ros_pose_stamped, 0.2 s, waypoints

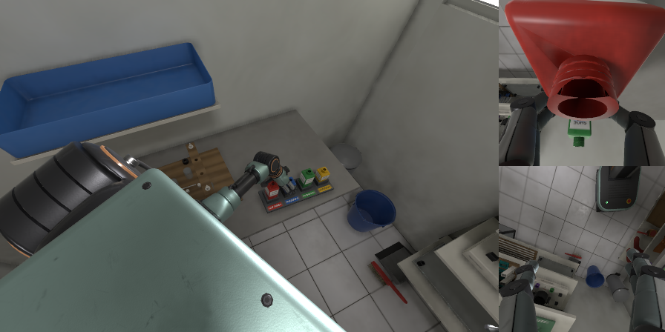R 375 -404 368, 0 0 -100, 0 100 0, 126, tips 0 -75 146, 12 74 147, -12 74 147. L 568 210 87, 43 -26 -86, 50 87 -2, 38, tips 0 28 145, 12 -28 147, -12 -28 147. Base. Head 40 55. Camera 108 45 875, 44 37 -82, 64 -77 0
right_pose: {position: {x: 0.3749, y: -0.4043, z: 0.3677}, orientation: {x: 0.000, y: -1.000, z: -0.001, w: 0.001}}
right_gripper: {position: 0.1261}
right_thumb: {thumb_x: 0.0000, thumb_y: -0.0749, thumb_z: 0.1456}
right_index: {index_x: 0.0115, index_y: 0.0737, index_z: 0.1467}
right_middle: {middle_x: -0.0115, middle_y: 0.0737, middle_z: 0.1467}
left_pose: {position: {x: 0.5685, y: 0.2096, z: 0.0873}, orientation: {x: 0.248, y: 0.933, z: -0.075, w: 0.250}}
left_gripper: {position: 0.0385}
left_thumb: {thumb_x: 0.0000, thumb_y: 0.0278, thumb_z: 0.1448}
left_index: {index_x: 0.0115, index_y: -0.0278, index_z: 0.1467}
left_middle: {middle_x: -0.0115, middle_y: -0.0277, middle_z: 0.1465}
base: {forward: 0.0000, left: 0.0000, turn_left: 0.000}
head: {pan: 0.696, tilt: 0.961}

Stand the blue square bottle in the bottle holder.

right_pose: {position: {x: 0.3750, y: -0.4043, z: 0.3677}, orientation: {x: 0.000, y: -1.000, z: -0.001, w: 0.002}}
right_index: {index_x: 0.0115, index_y: 0.0736, index_z: 0.1468}
right_middle: {middle_x: -0.0115, middle_y: 0.0736, middle_z: 0.1468}
left_pose: {position: {x: 0.5688, y: 0.2096, z: 0.0814}, orientation: {x: 0.248, y: 0.933, z: -0.075, w: 0.250}}
left_gripper: {position: 0.0237}
left_thumb: {thumb_x: 0.0000, thumb_y: 0.0111, thumb_z: 0.1400}
left_index: {index_x: 0.0115, index_y: -0.0141, index_z: 0.1435}
left_middle: {middle_x: -0.0115, middle_y: -0.0140, middle_z: 0.1433}
base: {forward: 0.0001, left: 0.0000, turn_left: 0.000}
head: {pan: 0.694, tilt: 0.961}
